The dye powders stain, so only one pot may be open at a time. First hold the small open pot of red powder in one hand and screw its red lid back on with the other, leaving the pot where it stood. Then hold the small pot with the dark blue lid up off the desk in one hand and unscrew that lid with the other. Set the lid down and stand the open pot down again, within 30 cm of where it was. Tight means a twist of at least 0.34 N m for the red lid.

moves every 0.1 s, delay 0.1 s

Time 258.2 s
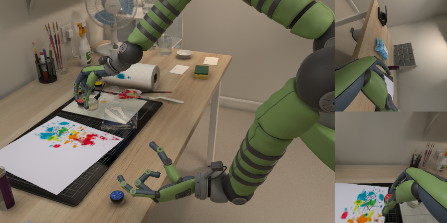C530 R427636507460587472425487565023t516512646i515565644m506535572e539526513 L482630415424475560565464567069t515518643i515402644m506466581e564552368

R532473455500495500500 L501491515521508504500
R534478452500495499500e515472492 L500491516521508504500
R535482452500495499500e514476493 L500491517522508504500
R536484452500495499500e513477492 L500490516522508504500
R536484451500495500500 L501491517522508504500
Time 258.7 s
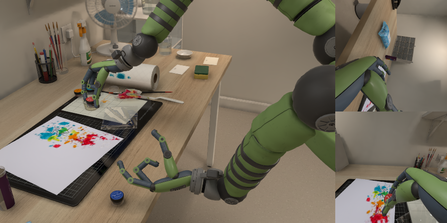C530 R441624487463588470421487559023t516512646i515565644m506535572e547512509 L483625422434450555574448543067t515516642i515402644m506466581e563559365

R534484452500495500500 L500490517522509504500
R530486459500496500500 L500490517522509504500
R523489468499497500500 L500489517522509504500
R516492480 L501489518522508504500
R509496489 L501489518522508504500e502518509
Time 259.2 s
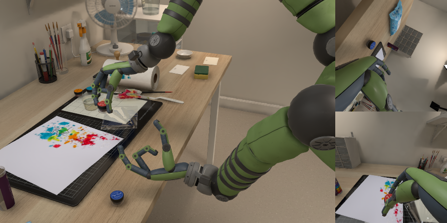C530 R453619469464587467418487555023t516512646i515565644m506535572e551504504 L483620429443430544581443515067t515516642i515402644m506466581e562567365

R504497495500499500500 L501490518521508504500
L501489518522508504500
L501489518521508504500
L501489517521508503500
L500490515518507503500
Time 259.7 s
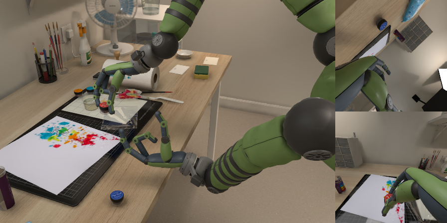C530 R455618467465587467417487554023t516512646i515565644m506535572e552502504 L483615436451416525584448488067t515516642i515402644m506466581e563575369

L501493512514506502500
L501495507509504502500
hold
hold
hold
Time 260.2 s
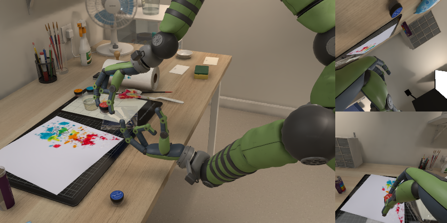C530 R455618468465587467417487554023t516512646i515565644m506535572e552502504 L483612439455412514584453474067t515516642i515402644m506466581e564581372

L501499500i500499500
Lt520490503i501489499m500500507
Lt556455497i504476495m498488542
Lt570418476i508453482m497433567
Lt546394452i510456479m498375540
Lt499404446i508462474m500374495
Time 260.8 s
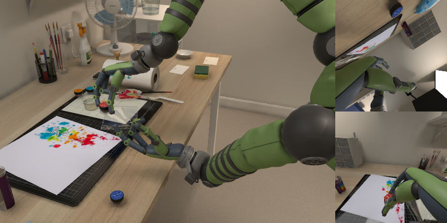C530 R455618468465587467417487554023t516512646i515565644m506535572e552502504 L483612439455412514584453474046t582460632i521365634m503433641e565581373

Lt474438463
hold
Lt488492496m500493493
R502499499 Lt495497499
R505498496500498500500 Lt497498500
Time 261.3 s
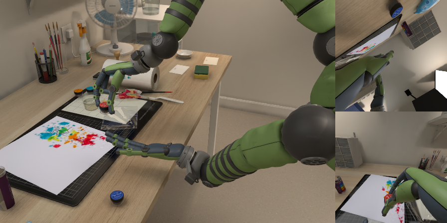C530 R455618468465587467417487554023t516512646i515565644m506535572e552502504 L483612439455412514584453474032t565380585i527338613m504327620e565581373

R510498490500495500500
R517497482500491500500
R524496474500487500500
R529496469500484500500
R530496467500483500500
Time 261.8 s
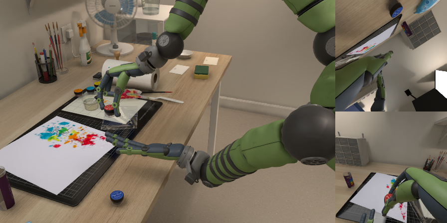C530 R460618461468587463412487545023t516512646i515565644m506535572e553501504 L483612439455412514584453474031t563378585i527338612m504326618e565581373

R525497473500486500500
R519497480500490500500
R511498489500494500500
hold
hold
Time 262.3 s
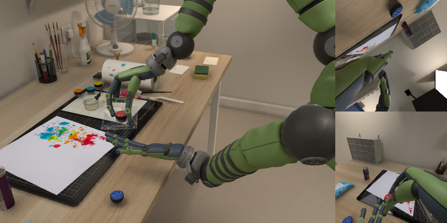C530 R469617452475588459405487530023t516512646i515565644m506535572e556499505 L483612439455412514584453474031t562378585i527338612m504326618e565581373

hold
hold
hold
hold
R501500500
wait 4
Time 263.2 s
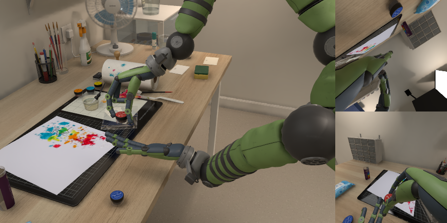C530 R469617452475588459405487529023t516512646i515565644m506535572e556500505 L483612439455412514584453474031t562378585i527338612m504326618e565581373

R504500497 L499499500500502498500
R507502494500501500500 L497499500499505496500
R513505487500502499500 L493499501498509494500
R518509482500503499500e493505496 L490499501497512492500
R520511479500503499500 L490499501496512492500
R519513480500503499500 L492499501497510494500
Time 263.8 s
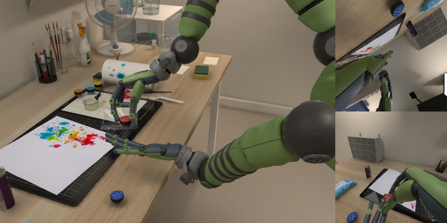C530 R473620448475588459406488531023t516512646i515565644m506535572e555500504 L480613440450416521578446467031t562378585i527338612m504326618e564577370

R514513482 L496498500498506496500
R509514486500502499500
R505512490 L500499499
R503508494
hold
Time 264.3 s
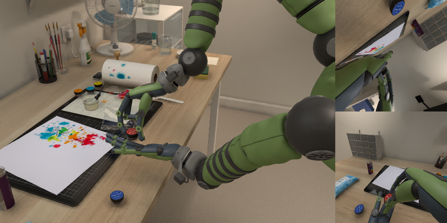C530 R477626442475588460407489534023t516512646i515565644m506535572e550504503 L478613441448419526572442463031t562378585i527338612m504326618e563573366

hold
R501499499
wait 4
L501498501
hold
hold
hold
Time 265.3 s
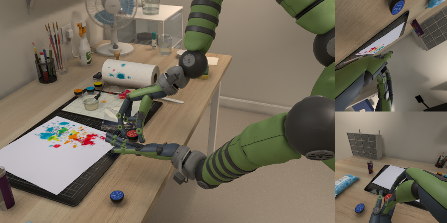C530 R477626441475588460407489534023t516512646i515565644m506535572e549505502 L478613441448419526572442463031t562378585i527338612m504326618e563573367

hold
R500499500499493500500
R500500500499485500500
R499501501499479500500
R500502501499477500500
R500502501499478500500
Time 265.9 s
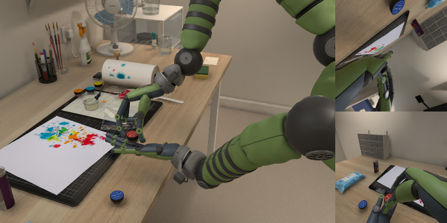C530 R477627441482588455402489519023t516512646i515565644m506535572e550506506 L478613441448419526572442463031t562378585i527338612m504326618e563573367

R500502501499478500500
R499501501499478500500t499504501i501495499
R500501501499478500500i501494499m501500498
R500501501499485500500
R501502501t499505500i500494498m501500497
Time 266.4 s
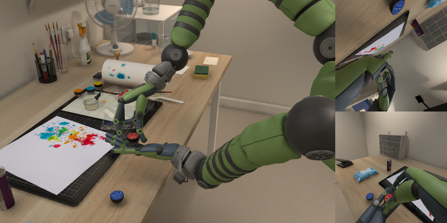C530 R477628441497587451401490487022t516512647i516565644m506535571e553514518 L478613441448419526572442463031t562378585i527338612m504326618e563573367

R501502500m500500497
Ri500495498
Rt500502501i500499500m500500499
Rt500500501i500501500m500500501
Rt500498500i500501500
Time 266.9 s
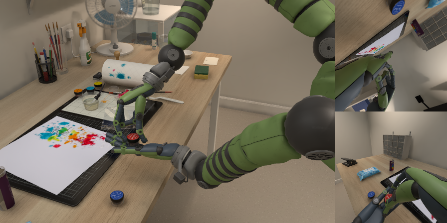C530 R477629441499587451402490484023t516512647i515565644m506536570e553518522 L478613441448419526572442463031t562378585i527338612m504326618e563573367

Rt500497500i501502500
Rt500497499i501502500
hold
Rt499499500i500505500m500500503
Rt499501500
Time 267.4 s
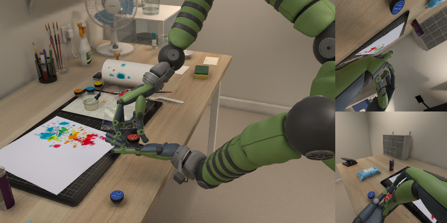C530 R477629441499587451402490484028t516509646i516568644m506536571e553519522 L478613441448419526572442463031t562378585i527338612m504326618e563573367

Ri499503500m500497506
Rm500498505
Rm500498505
Rm500499504
Rm500499504
Rm500500503
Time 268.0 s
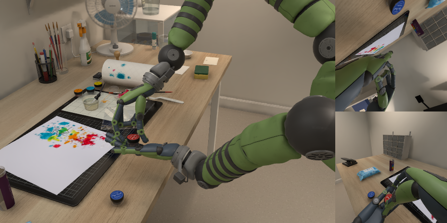C530 R477629441499587451402490484029t516509646i515572644m506534578e553519522 L478613441448419526572442463031t562378585i527338612m504326618e563573367

R501498500t499496499i500505500
R501496501m501500502
R501491503
R501485505
R502480507500498501500m500500502 L502498500
R501478508499496502500
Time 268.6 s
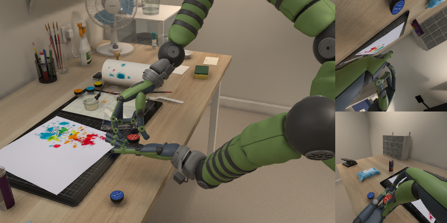C530 R477626442499587451402490484034t516506646i515577644m507534579e555517522 L478613441448419526572442463031t562378585i527338612m504326618e563573367

R501481507499492504500
R501487504498487506500
R501492502497483508500 L501499499
R501496501496481509500 L501499499501500500500
R500497501496480510500 L501499498502500500500
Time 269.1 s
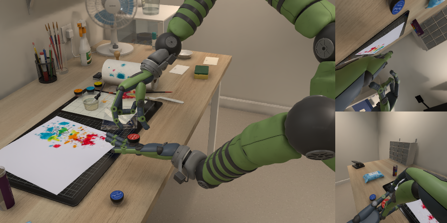C530 R478620444501586449407482469034t516506646i515577644m506534580e561524532 L478613441448419526572442463031t562378585i527338612m504326618e563573367

R500498500496479511500 L501499498503500500500
R499499499497478511500 L501499497503500500500
R500499499497479510500 L501499498503500500500
R500499499497479510500 L501499498503500500500
R501499499496479510500 L501499498503500500500
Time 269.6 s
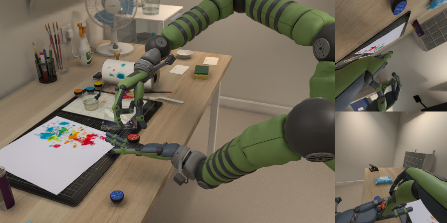C530 R477620444505584446424468444034t516506646i515577644m506534580e565555546 L478613440448418523572443461031t562378585i527338612m504326618e563574366

R500499500496478511500 L501499498
R500499499496479510500
R500499499496479510500 L501499499501500500500
R501499498497480509500
R500499499497479510500
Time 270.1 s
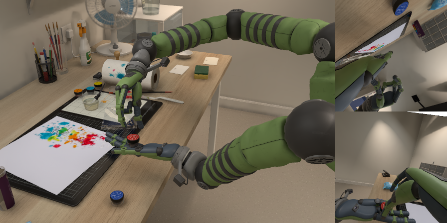C530 R477620444509582443450455426034t516506646i515577644m506534580e563579545 L478613439447418521572444459031t562378585i527338612m504326618e563575366

R500499498497479510500
R500499498497478510500
R500499498497479510500
R500498499497479510500
R500498499497479510500
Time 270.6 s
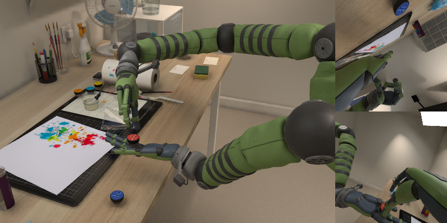C530 R477620444515581443482446418034t516506646i515577644m506534580e556589539 L478613439447418521572444459031t562378585i527338612m504326618e563575366

R500498498497478510500
R500498498497479510500
R500499498497479510500
R501499498497480510500
R501499498498482508500
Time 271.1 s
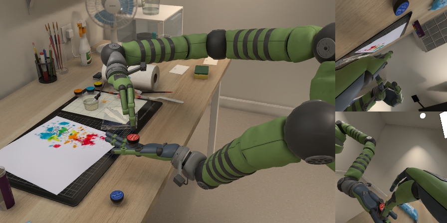C530 R477620444520581445515442420034t516506646i515577644m506534580e546592530 L478613439447418521572444459031t562378585i527338612m504326618e563575366

R501499499498486506500e485502483
R501499499499491504500
hold
hold
hold
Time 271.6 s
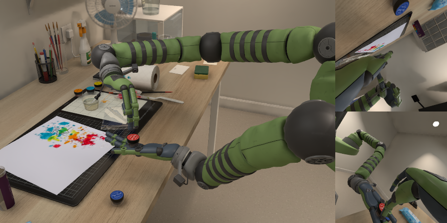C530 R477620443523581446532442425034t516506646i515577644m506534580e541593524 L478613439447418521572444459031t562378585i527338612m504326618e563575366

Rt499499500
Rt513507501i501514501m500499509
Rt548534494i503540497m498512543
Rt565565475i508562486m497568568
Rt549586453i511569468m497625540
Rt503584445m500626495
Rt483554462
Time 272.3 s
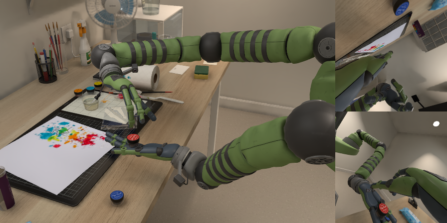C530 R477620443523581446532442425037t584566624i522639632m503596651e540592524 L478613439447418521572444459031t562378585i527338612m504326618e563575366

Ri502506493
Rt490507497m500507493
Rt494504498
R501503500
R501508500
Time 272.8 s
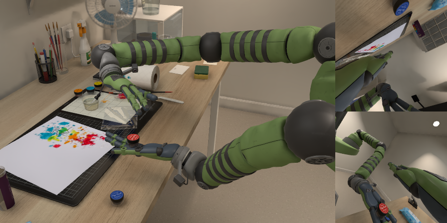C530 R477620443523581446532442425032t565620586i527662612m504674619e540592524 L478613439447418521572444459031t562378585i527338612m504326618e563575366

R501518500
R501527499
R501534499
R501537499e501520492
R502537500e501520492
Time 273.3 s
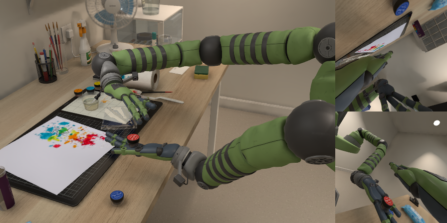C530 R477627443523581446532442425031t563622584i527662612m504674619e541596523 L478613439447418521572444459031t562378585i527338612m504326618e563575366

R502535500e501519492
R501528500e501514493
R501519499
R501510499
hold
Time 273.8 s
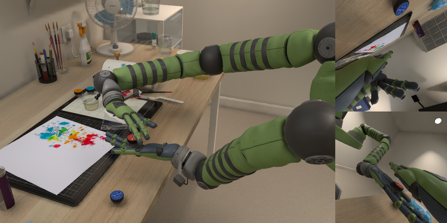C530 R477642443523581446532442425031t563622584i527662612m504674619e541603520 L478613439447418521572444459031t562378585i527338612m504326618e563575366

hold
hold
R501501499
R500504499500500501500
R499510498500500502500
R499514497499500503500
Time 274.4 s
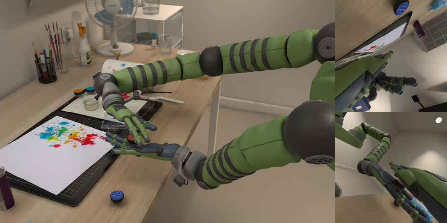C530 R477644443522581446532442425031t563622584i527662612m504674619e541604520 L478613439447417521572444459031t562378585i527338612m504326618e563575366

R499515497
R500514497
R500510498500500501500
R501508499
R501505499
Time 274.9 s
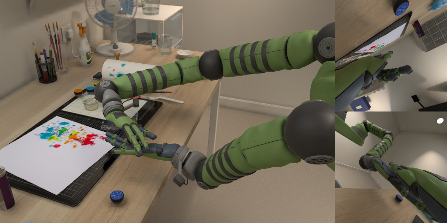C530 R476650442520581446533442426031t563622584i527662612m504674619e541606518 L478613439447418521572444459031t562378585i527338612m504326618e563575366

R501503500
R501502499 L501498500
R501502500i500499501 L501497500
R501503500 L501496500
R501503500i499499502m500501499 L501494500500500501500
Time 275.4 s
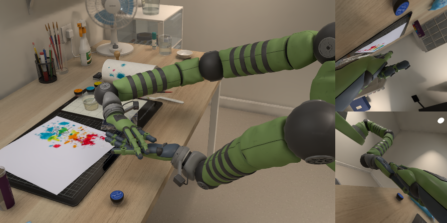C530 R476652442520581446534442426031t563622584i527662612m504674619e541607518 L478613439447418521572444459031t562378585i527338612m504326618e563575366

R502504500 L500492499m500501501e500496503
R502505499501500500500m500501499 L500491499501500502500i501500500
R502506500i500499502m500501498
Rm500500499 Lm500502502
L499492500m500502503
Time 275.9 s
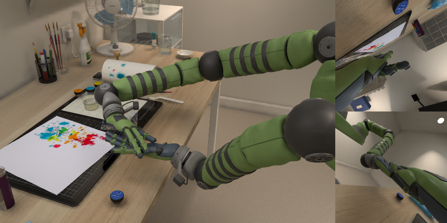C530 R476652442520582446534442426033t563622584i527664610m504676616e541607517 L478613439448417521573445459032t562378585i527337611m504325617e563575367

Ri500495506m500497503 Li500501502
hold
Ri500494506 Lm500504505
Ri499495505m500499502 Li499501501
Ri499496505m500498502 Li499502502m499504504
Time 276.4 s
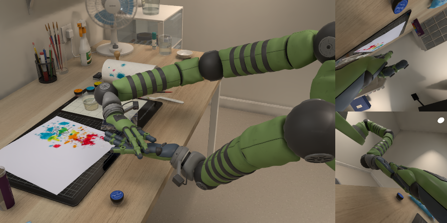C530 R476652442520582446534442426032t563622584i527664610m504674618e541607517 L478612439449416521573445459032t562378585i528337611m505324617e563575367

Ri499496504m500498502 Lm499504504
hold
R502508499502500501500i500496504m500498502 L500492500
R502509499503500500500i500498503m500500502 L500491500502500501500m499503503
R503510500504499500500 L500490500
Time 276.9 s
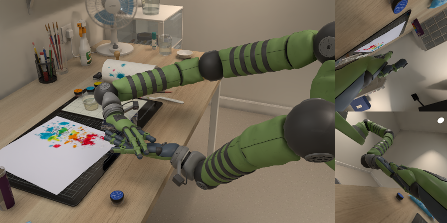C530 R475652443520582446534442426030t563622584i527661613m504673619e541607517 L478612439449417521573445459030t562378585i527338612m504327619e563575367

R503512501505499500500i500497504e498503497 L500488500503500502500m499503504
R503513502506499500500m501498503 L500486499503499502500m500501503
R503515501506499500500m501496505 L500485499503499503500
R503516501506499499500i500497504 L499483499i500503504
R503519501506499499500m501497504 L499482500502500503500i500503504
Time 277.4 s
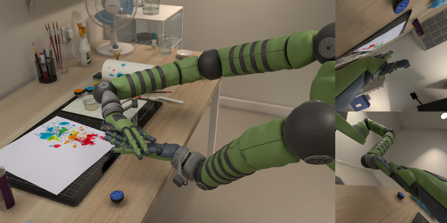C530 R475652443521584450535446423032t563622584i527662612m504677616e540605517 L478612439450416519574447459033t562378585i527336611m504323615e563576367

Rm501496504 L499482500502500503500i500504504m500508508
Lm499508509
R503519501i500495506m500496504 Li499505505m499507507
Ri500494508m500494505 Li499504505
Ri499493509 Li499505506m499505506
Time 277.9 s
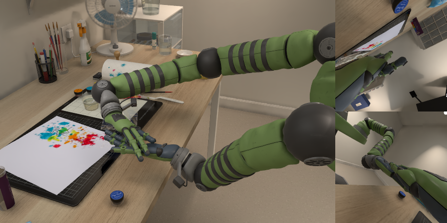C530 R475652444522585453535448422033t563622584i528665609m505675617e539604517 L478612439452414519575449459031t562378585i528338611m505325618e563577368

Rm500494506 Lm499506506
Ri498491511m500495505 Lm498506507
Ri498491511m499496504 L498481501i499504505
R504519500i498491511m499497504 L497480501m498506507
R505521500504501499500i498490512 L497479501m499505506
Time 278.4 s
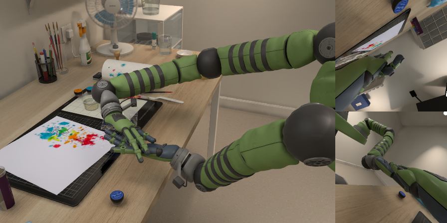C530 R475652444522585452535448422030t563622584i528665609m505669622e539604517 L478612439452414519575449459030t562378585i527339613m504327619e563577368

R505522500504501498500i499489512 L497477501i499503504
R506524500 L496476500503500500500m499504505
R506525500504501498500i499489512m500498503 L495474501m499504505
R506526500504502498500i499490511 L495473501t501500500
R507527500504502497500m500498503 L495472501i499505506
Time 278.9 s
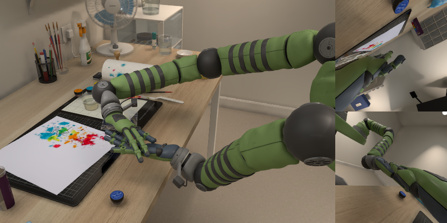C530 R476653444523585452534447422030t563622584i527662612m504672620e539604517 L478612439451415519574448458031t562378585i527337611m504326618e563577368

R507528499m500498503 L495472500t502501500
L495472500t499500500i499506507
R506528499m499497504 L495471500503500502500t501500500
Lt500500499m499506507
Rm499495506 Li499506507
